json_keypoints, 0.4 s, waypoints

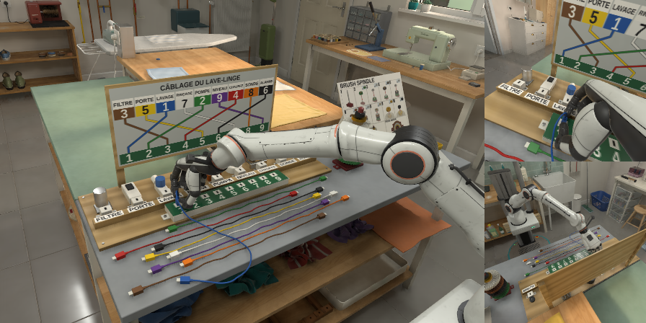R 806 456 47, 3 36 -93, 100 -3 2, 8, tips 25 45 154, 25 84 156, 9 64 89, -14 61 79, -32 60 72. Base. Camera -19 811 727, 70 -50 -51, -55 -83 6
{"arm": {"points": [802.9, 412.8, 159.1, 792.2, 456.0, 46.8, 820.3, 455.1, 47.2], "thumb": [24.5, 44.6, 154.1], "index": [25.4, 84.0, 156.2], "middle": [9.2, 64.0, 88.7], "ring": [-14.5, 61.3, 79.0], "little": [-31.6, 59.7, 72.1]}, "base": [0.0, 0.0, 0.000]}

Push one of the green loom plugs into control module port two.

{"arm": {"points": [799.8, 388.8, 207.1, 786.9, 432.0, 94.7, 819.0, 430.9, 95.2], "thumb": [24.5, 41.9, 154.2], "index": [24.7, 90.2, 156.8], "middle": [9.2, 62.0, 104.0], "ring": [-14.4, 58.2, 89.5], "little": [-30.9, 56.8, 81.3]}, "base": [0.0, 0.1, 0.000]}
